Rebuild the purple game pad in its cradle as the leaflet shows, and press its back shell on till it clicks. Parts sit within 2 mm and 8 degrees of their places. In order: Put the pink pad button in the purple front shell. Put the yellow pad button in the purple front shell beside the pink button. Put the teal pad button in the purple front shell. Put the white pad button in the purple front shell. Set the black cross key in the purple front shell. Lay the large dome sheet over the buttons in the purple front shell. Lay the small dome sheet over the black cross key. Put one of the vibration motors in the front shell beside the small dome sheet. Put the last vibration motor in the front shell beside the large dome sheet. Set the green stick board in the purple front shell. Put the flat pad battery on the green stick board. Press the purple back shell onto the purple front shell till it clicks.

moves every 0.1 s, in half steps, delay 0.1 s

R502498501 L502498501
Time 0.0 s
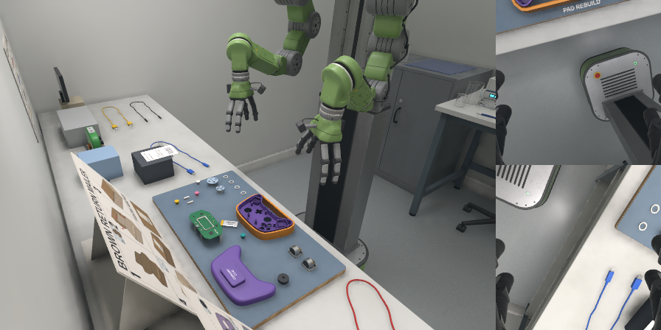C530 R500609517504599489457492410126t518426647i518574647m482574647r482426647e545570580 L552609444488599506469490595126t518574647i518426647m482426647r482574647e602577498

Rt500506500i500494500m500494500r500506500 L498494496499500502500
Rt500512500i500489500m500489500r500511500 L491490489496500502500
Rt500511500i500489500m500489500r500511500 L480478470495500504500
Rt500509499i500489499m500489499r500511499 L467464454491500506500
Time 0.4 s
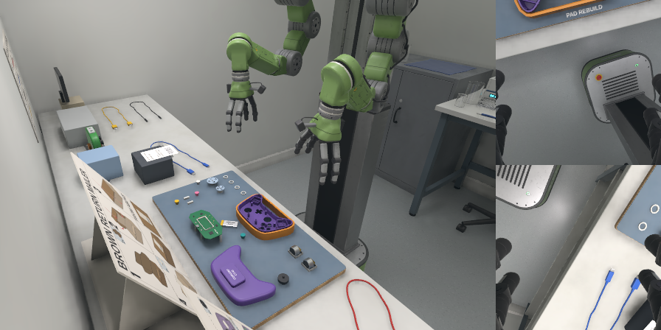C530 R501609517504599489457492410109t518438647i518562647m482562647r482438647e545570580 L549606439486599503469492595126t518574647i518426647m482426647r482574647e600576495

Rt500506500i500489500m500489500r500511500 L459448438486500509500
Rt500505500i500489500m500489500r500511500 L455434430485498511500
Rt500506500i500488500m500488500r500512500 L460420429482496514500
Rt500507500i500489500m500489500r500511500 L471410434478496516500
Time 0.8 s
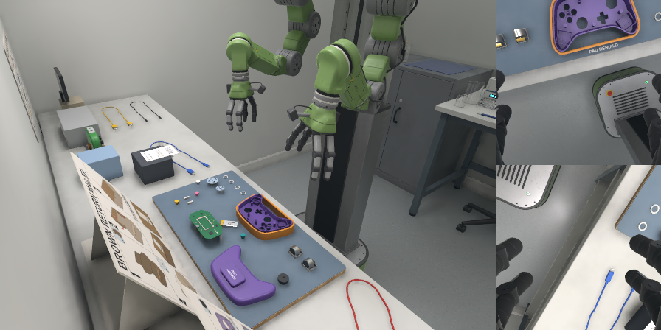C530 R500609517504599489457492410090t518444647i518551647m482551647r482449647e545570580 L540593426479597493468500595126t518574647i518426647m482426647r482574647e591573483

Rt500508500i500489500m500489500r500511500 L480402439475496517500
Rt500508500i500488500m500488500r500512500 L487400443475494517500
Rt500508500i500488500m500488500r500512500 L490398446475494517500
R500500503t500509500i500488500m500488500r500512500 L492396447474494516500
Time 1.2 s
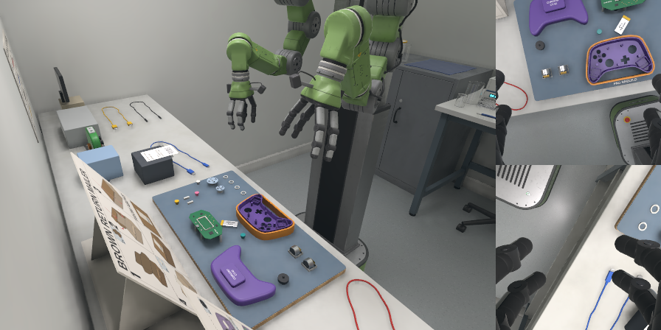C530 R501609517504599489457492410064t518455647i518535647m482535647r482465647e545570580 L536569410466590473463514592126t518574647i518426647m482426647r482574647e586568474

Rt500509500i500488500m500488500r500512500 L494394451475494514500e481470459
Rt500511500i500488500m500488500r500512500 L497392456477494515500e484466461
Rt500512500i500488500m500488500r500512500 L497398463477496515500e484468464
Rt500512500i500494500m500494500r500506500 L496408472479498512500
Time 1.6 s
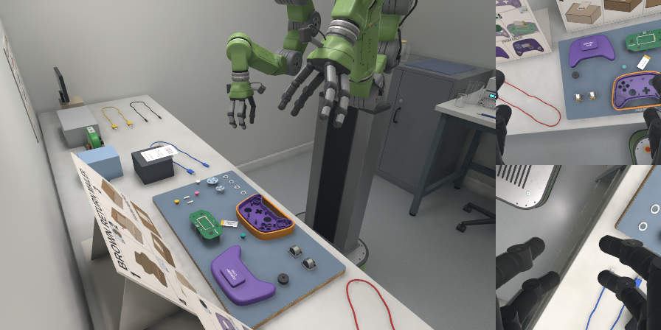C530 R500609517504599489457492410037t518469647i518522647m482522647r482478647e545570580 L534547400459580457458525587126t518574647i518426647m482426647r482574647e583561465

Rt500512500i500496500m500496500r500504500 L496428482484498508500
Rt500502499i500497499m500497499r500503499 L497452490491500506500
Rt500509497i500483494m500483494r500517494 L498474496495500504500
Rt500503500i500499500m500499500r500501500
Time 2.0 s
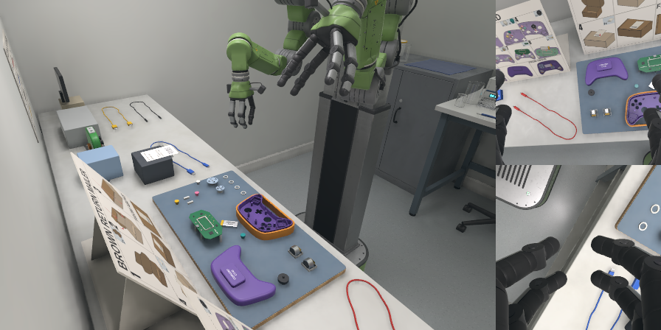C530 R500609517504599489457492410018t518479645i518512644m482512644r482488644e545570580 L533538398456576452457529585126t518574647i518426647m482426647r482574647e580557461

hold
Rt500501502
hold
Rt500502500
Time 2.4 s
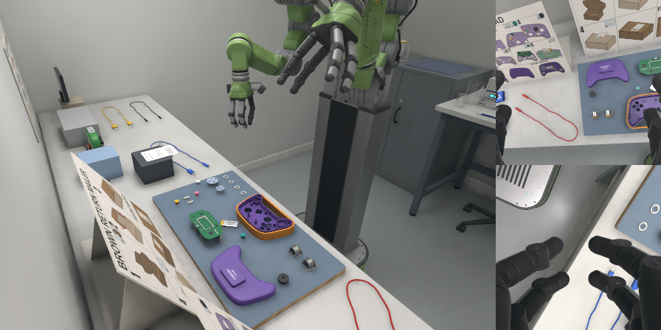C530 R501609517504599489457492410021t518481647i518518647m482518647r482482647e545570580 L533538398456576452457529585126t518574647i518426647m482426647r482574647e580557461

hold
R502498504 L502498504
hold
L502496504
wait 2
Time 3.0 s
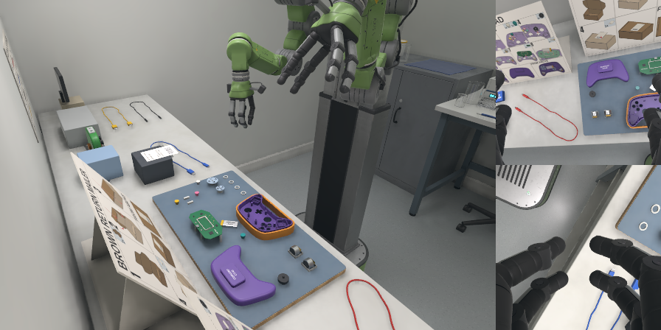C530 R501609517504599489457492410021t518481647i518518647m482518647r482482647e545570581 L534537398456576452457529585126t518574647i518426647m482426647r482574647e580557461

hold
B500504498
B501510495
B502517492
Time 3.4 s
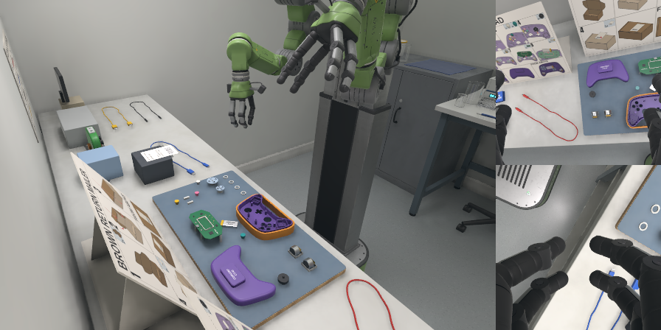C530 R501609517504599489456492411021t518481647i518518647m482518647r482482647e546570579 L533537397456576452457529586126t518574647i518426647m482426647r482574647e581557459

B503524489
B504530486
B505536483
B506541481
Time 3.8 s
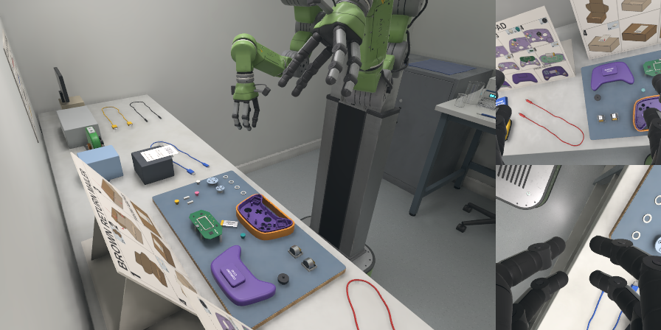C530 R506609509504599489453492412021t518481647i518518647m482518647r482482647e553570570 L533537389454576454461529587126t518574647i518426647m482426647r482574647e583557449

B506546479
B507550476
B507554474
B508557473
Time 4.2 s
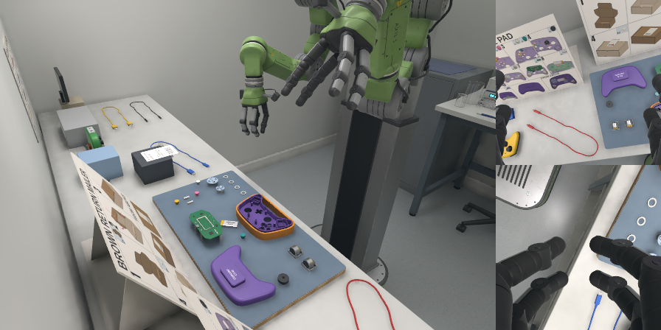C530 R514609495503599489446492416021t518481647i518518647m482518647r482482647e565570554 L531537372450576458468529590126t518574647i518426647m482426647r482574647e586557431

B508560472
B509562471
B509563470
L502500501 B509563470
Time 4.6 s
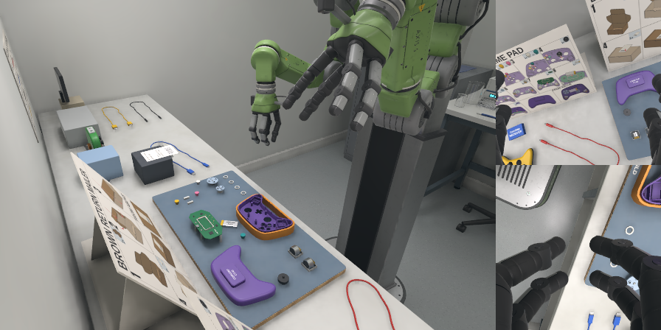C530 R522609477502599489439492421021t518481647i518518647m482518647r482482647e577570532 L528537353447576463476529593126t518574647i518426647m482426647r482574647e588557408

B509563470
B509562471
B508560472
B508558473
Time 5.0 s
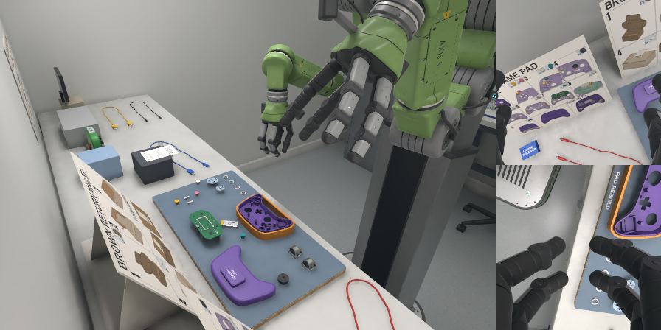C530 R527609461501599489433492426021t518481647i518518647m482518647r482482647e588570509 L524538338444576467483529594126t518574647i518426647m482426647r482574647e587557385

B508554474
B507550476
B506546478
B505542480
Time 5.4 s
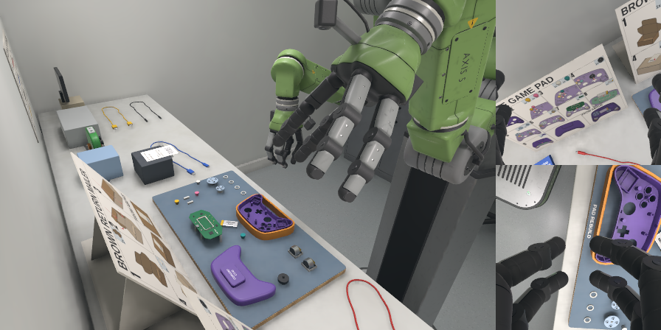C530 R532609445500599489427492432021t518481647i518518647m482518647r482482647e596570490 L519538322441576472491529595126t518574647i518426647m482426647r482574647e586557366

B505536483
B504530486
B503524489
B502518492
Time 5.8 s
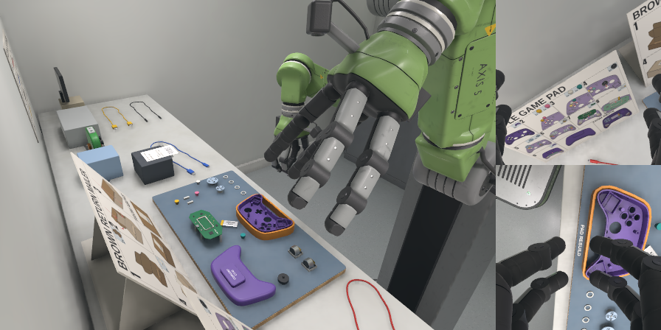C530 R534609436499599489424492435021t518481647i518518647m482518647r482482647e599570478 L515538314440576474495529596126t518574647i518426647m482426647r482574647e584557354

B501511495
hold
hold
hold
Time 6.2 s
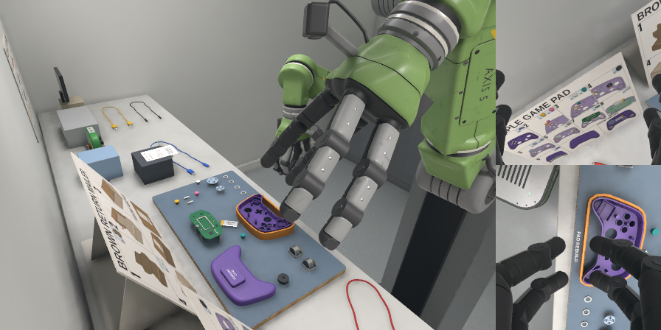C530 R534609435499599489424492436021t518481647i518518647m482518647r482482647e600570475 L515538313440576474495529596126t518574647i518426647m482426647r482574647e584557352

hold
hold
hold
hold
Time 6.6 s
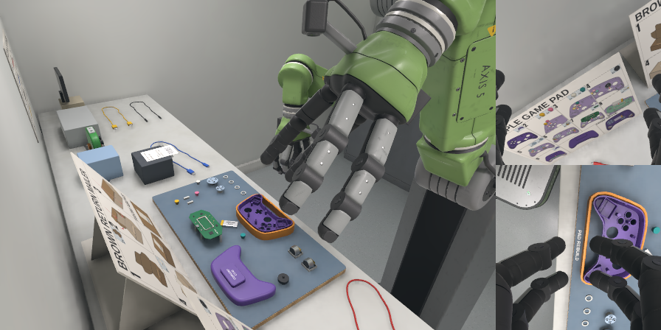C530 R534609436499599488424492436021t518481647i518518647m482518647r482482647e600570475 L515538313440576474495529596126t518574647i518426647m482426647r482574647e584557352

hold
hold
hold
hold
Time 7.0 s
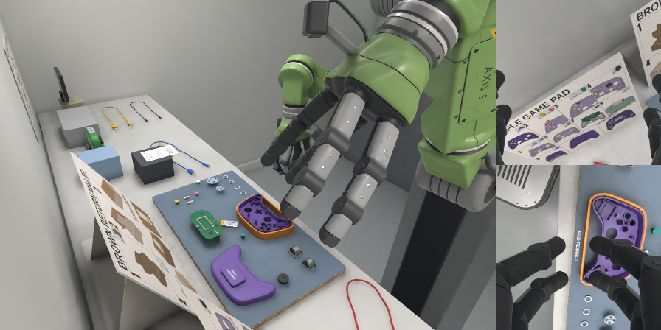C530 R534609436499599488424492436021t518481647i518518647m482518647r482482647e600570475 L515538313440576474495529596126t518574647i518426647m482426647r482574647e584557351

R498502506503498502500
R491506513506496505500
R482510521510494510500
R475514531515492513500
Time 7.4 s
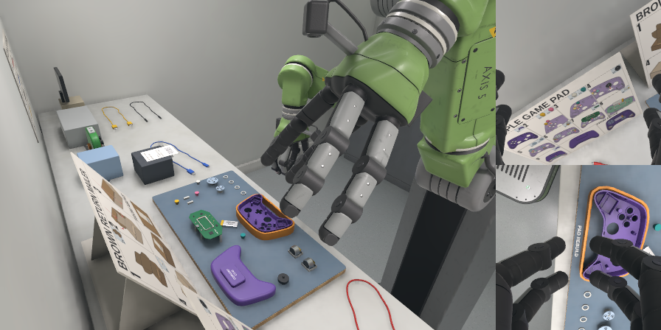C530 R530611439495600494427492432021t518481647i518518647m482518647r482482647e600570475 L515538313440576474495529596126t518574647i518426647m482426647r482574647e584557351

R468516541521490515500
R462516549526486519500
R454512556531482522500
R447510563537478524500e503502502
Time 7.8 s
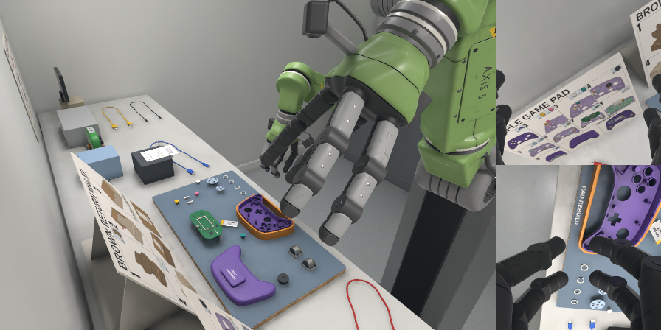C530 R522614448483598510434496425021t518481647i518518647m482518647r482482647e600572475 L515538313440576474495529596126t518574647i518426647m482426647r482574647e584557351

R442504566543476526500e503500502
R438496569547472527500e505504504
R433488568552466528500e505508504
R430478565557462527500e505506504
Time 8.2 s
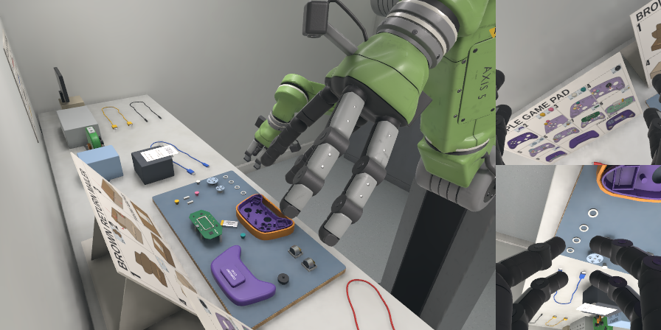C530 R506612465457582538454516413021t518481647i518518647m482518647r482482647e601572475 L515538313440576474495529596126t518574647i518426647m482426647r482574647e584557352

R427466556564458527500e505506504
R427456543570452523500
R428450524574448521500
R432444502579444520500
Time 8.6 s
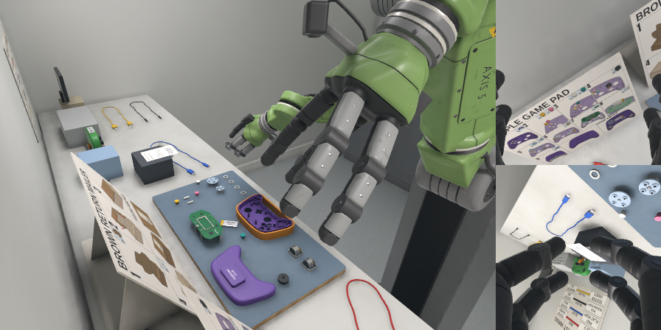C530 R491604473433554552476550417021t518481647i518518647m482518647r482482647e602574476 L515538313440576474495529596126t518574647i518426647m482426647r482574647e584557351

R436446479583442518500
R443452453585438515500
R451462428588436512500e505506504
R463474404589434510500e505504504
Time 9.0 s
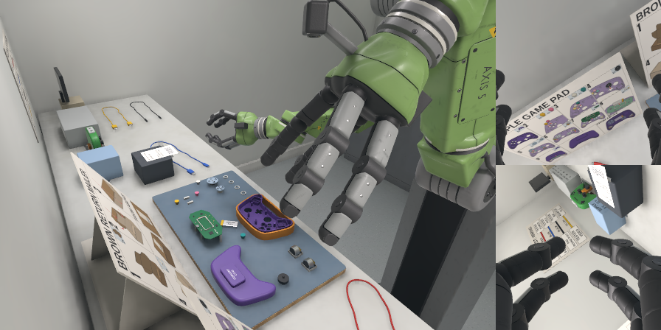C530 R476592461406512533500594465021t518481647i518518647m482518647r482482647e603576476 L515538313440576474495529596126t518574647i518426647m482426647r482574647e584557352

R477486385587432509500e505506504
R490500374585432510500e503508502
R501506370579432510500e502504501
R512508371573432509500
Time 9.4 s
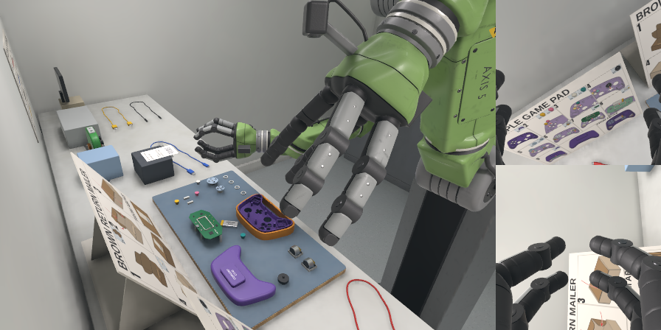C530 R474591433401499487496597525021t518481647i518518647m482518647r482482647e603577476 L515538313440576474495529596126t518574647i518426647m482426647r482574647e584557352

R520506381564436507500
R525500394557440507500
R526496413551444505500e491496496
R525496432546450501500e489498495
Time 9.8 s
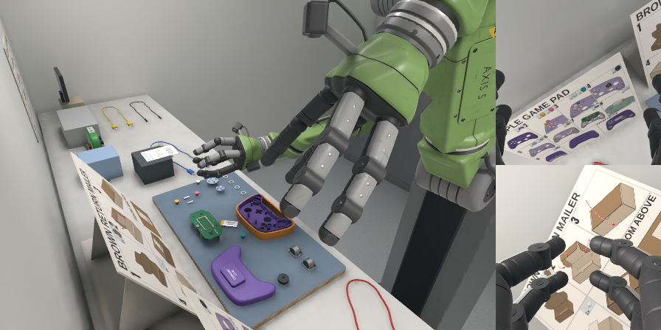C530 R478592412412506453477581553021t518481647i518518647m482518647r482482647e602576476 L515538313440576474495529596126t518574647i518426647m482426647r482574647e584557352

R521498454544456497500e486498492
R519498474545464496500e485494494
R517504493546470491500e485492494
R513510512547478490500e483490493
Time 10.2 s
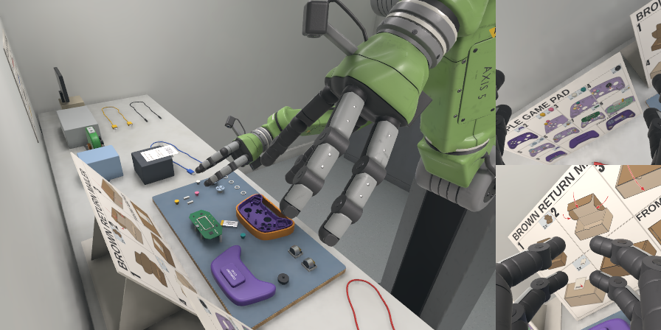C530 R482593405428528437463561570021t518481647i518518647m482518647r482482647e599575475 L515538313440576474495529596126t518574647i518426647m482426647r482574647e584557352

R509512529545484489500e484490495
R507514542545490489500e484488495 Le498500499
R507516552544494487500
R505512561541500488500
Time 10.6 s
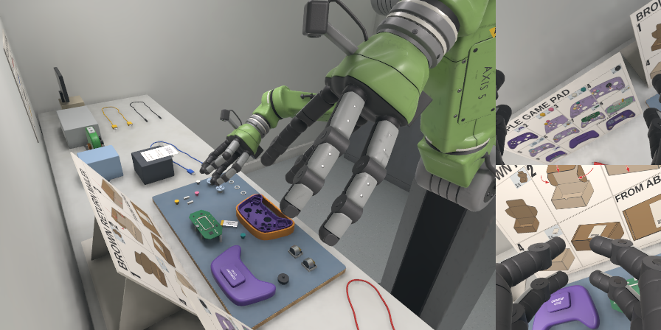C530 R484597413437554445460539583021t518481647i518518647m482518647r482482647e596572474 L515537313440576474495529596126t518574647i518426647m482426647r482574647e584557352

R505508565538502488500e488496496
R502504568535504489500
R503502567533508489500
R506496564531508491500
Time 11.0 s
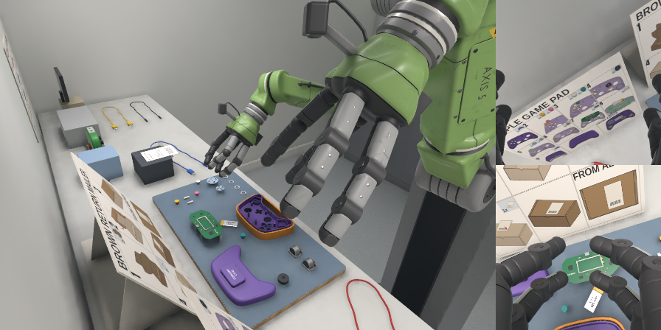C530 R485599428440571463466518592021t518481647i518518647m482518647r482482647e594571473 L515538313440576474495529596126t518574647i518426647m482426647r482574647e584557351

R506496559527508493500
R505496551522508494500e490498497
R504494542517508493500e490500497
R505494534514506495500e491498499
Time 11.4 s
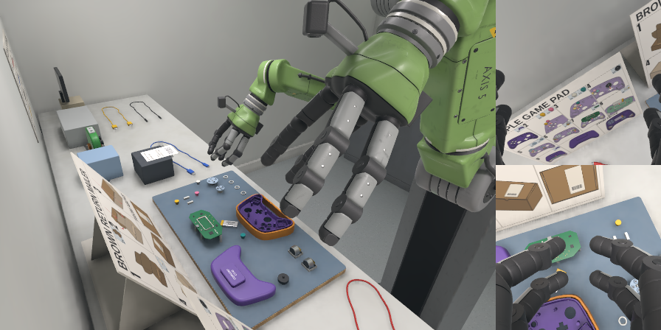C530 R486598441443580481472503596021t518481647i518518647m482518647r482482647e593570473 L515537313440576474495529596126t518574647i518426647m482426647r482574647e583557351

R504494522510504497500e496498499
R503498512
hold
hold
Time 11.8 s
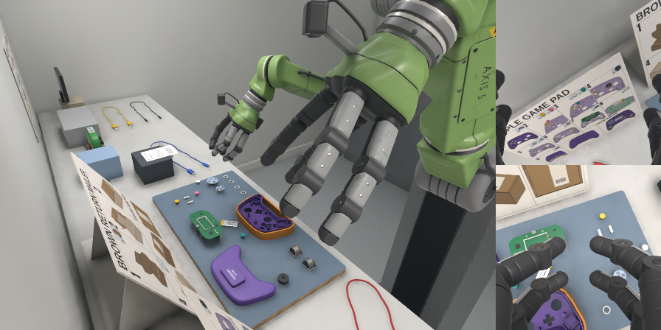C530 R486598443443581484473500596021t518481647i518518647m482518647r482482647e593569473 L515538313440576474495529596126t518574647i518426647m482426647r482574647e583557351

R502498501
R502504501 L502504501
R502518501e498520499 L502518501e500518500
R502536501e498538499 L503534502e500534500
R502546501e498546499 L503546502e500546500
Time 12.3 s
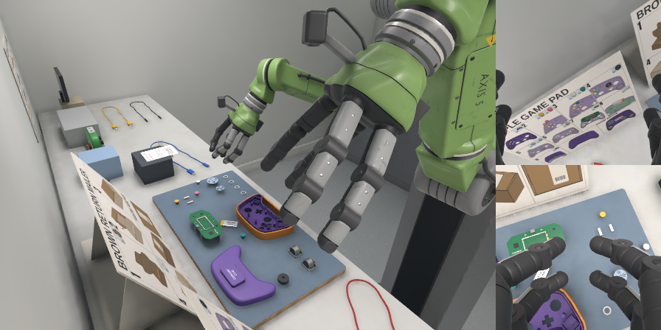C530 R486604443444581484473500596021t518481647i518518647m482518647r482482647e593573473 L515543313440576474495529596126t518574647i518426647m482426647r482574647e584561352

R502544501e498544499 L502544501e500546500
R502538501e498542499 L502538501e498540499
R502524501e496532499 L502524501e497528498
hold
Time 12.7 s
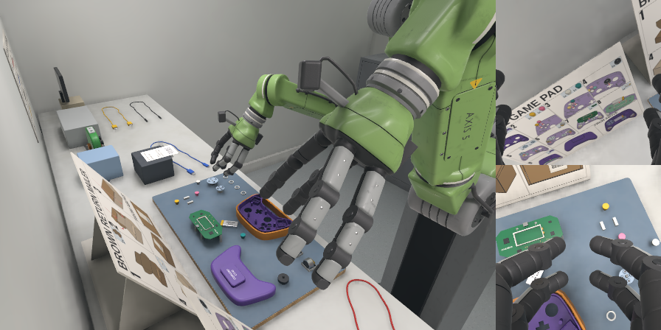C530 R486611443444581484473500596021t518481647i518518647m482518647r482482647e593582473 L515550313440576474495529596126t518574647i518426647m482426647r482574647e584570351

L503498502
hold
R503502502
hold
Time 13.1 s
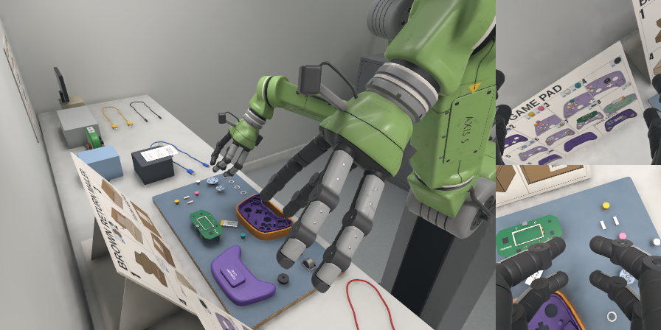C530 R486611443443581484473500596021t518481647i518518647m482518647r482482647e593582473 L515550313440576474495529596126t518574647i518426647m482426647r482574647e584570351

R498504503
R490514507501502498500
R478528516502504494500
R461542526504506488500
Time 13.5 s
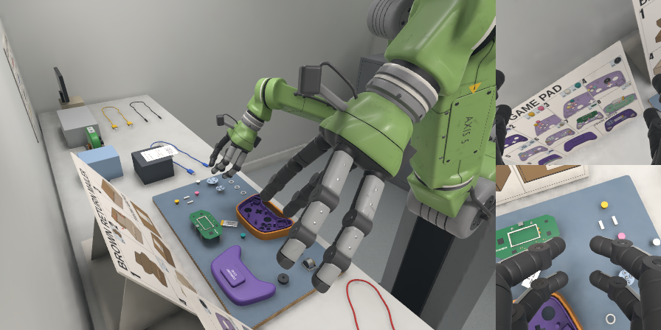C530 R482616445446583486475500597021t518481647i518518647m482518647r482482647e590583472 L515550313440576474495529596126t518574647i518426647m482426647r482574647e584570351

R445552534503508485500
R432556542503510482500
R430558545504512481500
R435554545505510484500
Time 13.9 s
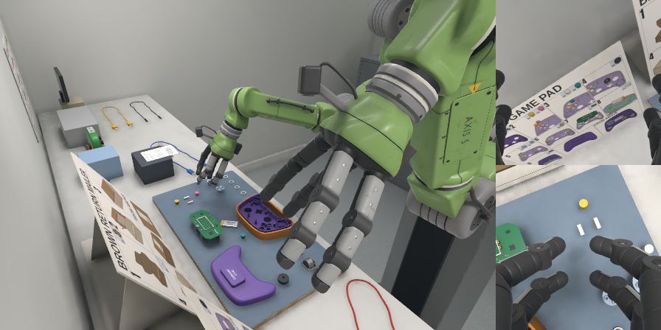C530 R470627453456589491481500598021t518481647i518518647m482518647r482482647e573580471 L515550313440576474495529596126t518574647i518426647m482426647r482574647e584570351

R449546537503508485500
R467534525503506490500
R482520514
R495508506
